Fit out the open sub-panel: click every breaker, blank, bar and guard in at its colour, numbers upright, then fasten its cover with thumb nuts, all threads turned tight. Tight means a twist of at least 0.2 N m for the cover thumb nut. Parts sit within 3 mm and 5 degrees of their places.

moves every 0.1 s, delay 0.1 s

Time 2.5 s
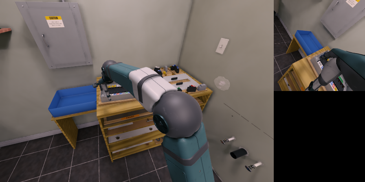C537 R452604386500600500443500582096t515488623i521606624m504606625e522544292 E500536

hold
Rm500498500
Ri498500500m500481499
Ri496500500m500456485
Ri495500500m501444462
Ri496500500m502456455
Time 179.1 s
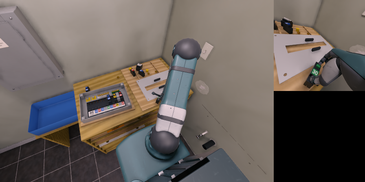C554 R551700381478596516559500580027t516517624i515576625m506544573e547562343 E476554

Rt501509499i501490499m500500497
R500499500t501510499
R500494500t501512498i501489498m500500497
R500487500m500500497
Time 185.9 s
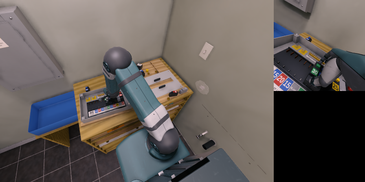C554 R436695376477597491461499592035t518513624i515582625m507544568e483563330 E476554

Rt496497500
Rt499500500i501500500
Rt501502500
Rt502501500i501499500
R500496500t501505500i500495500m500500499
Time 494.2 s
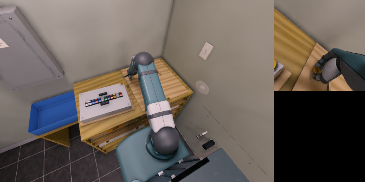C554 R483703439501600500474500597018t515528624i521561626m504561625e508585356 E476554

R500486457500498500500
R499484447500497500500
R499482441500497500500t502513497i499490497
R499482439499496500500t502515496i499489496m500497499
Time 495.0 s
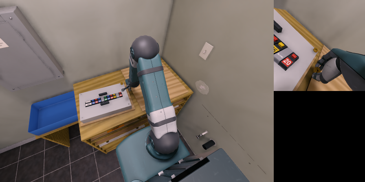C554 R483690395501600501465499594018t515528624i521561626m504561625e507557338 E476554

R499485439499494500500
R499491442499494500500
R499498448499494500500
R499507465499496500500
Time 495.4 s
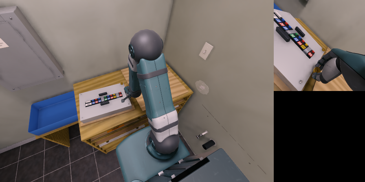C554 R483685370501600502458499591018t515528624i521561626m504561625e507547327 E476554

R499512482499498500500
R500510494
hold
hold
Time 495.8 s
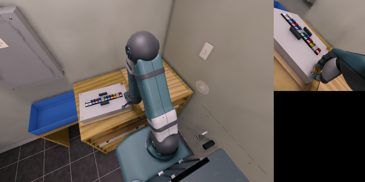C554 R483688363501600501455500590018t515528624i521561626m504561625e504548327 E476554

hold
hold
R499500500
R499500500
hold
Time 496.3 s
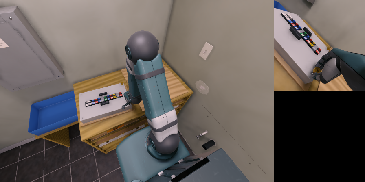C554 R483688363501600501455500590018t515528624i521561626m504561625e504548327 E476554

hold
hold
R500504500
R500509499
R500511499
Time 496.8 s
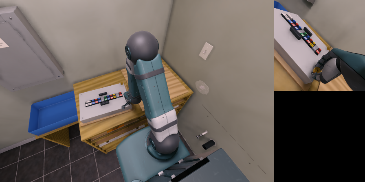C554 R483689363501600501455500590018t515528624i521561626m504561625e504549328 E476554

R500509500
R500506500
R500502500
hold
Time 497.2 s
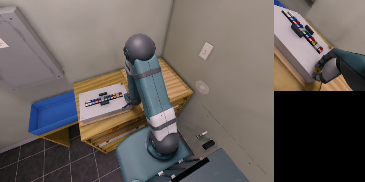C554 R483693363501600501455500590018t515528625i521561625m504560625e502552331 E476554

Rt501517495i500488496m501498499
Rt500511497i500492497m501499499
Rt500504499i500497499m500499500
Rt500499500i499501500m500501500
Rt500497500i499503500m499503500
Rt500496500i499504500m500504500
hold
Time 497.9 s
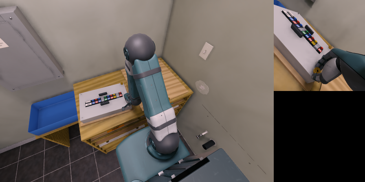C554 R483692363501600501455500590021t515526625i521562626m504562625e502552331 E476554

Rt500499500i500504500m500504500
Rt500502500m500503500
Ri501502500
Rt500503500
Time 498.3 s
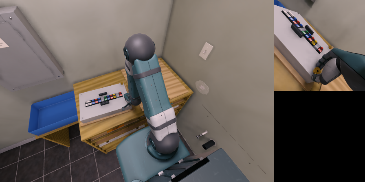C554 R483692363501600501455500590027t515524625i520567625m504567625e502552331 E476554

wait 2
R491502495499499501500
R484503490499498502500
R487502488499499502500
R499500491
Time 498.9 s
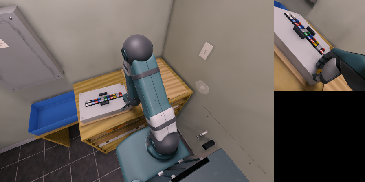C554 R479693361499600500454500589026t515526625i521567625m504567625e500553330 E476554

R521500504502500496500
R537500518504500492500
R526500521m500497499
R503500515
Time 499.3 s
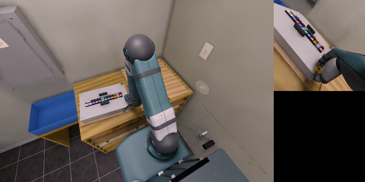C554 R486693362504600502454500589028t515526625i522570626m504569626e504553332 E476554

R480500501498500503500
R469500488497500506500
R478500481498500505500
R494500483499500503500t505505499
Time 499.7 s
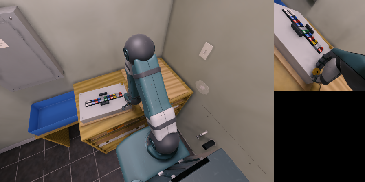C554 R481693363501600500454500589030t511522625i521567625m504567625e501553331 E476554

R519500498502500497500t502502499
R536500514504500493500
R525500520
R503500515
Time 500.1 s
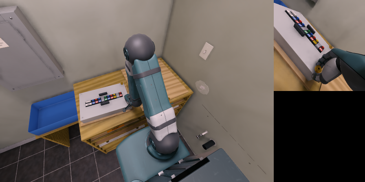C554 R484693361502600502454499589027t516527624i521568626m504570626e504553332 E476554

R480500502498500503500
R470500488497500506500
R477500481497500505500t502501500
R493500483t504505500
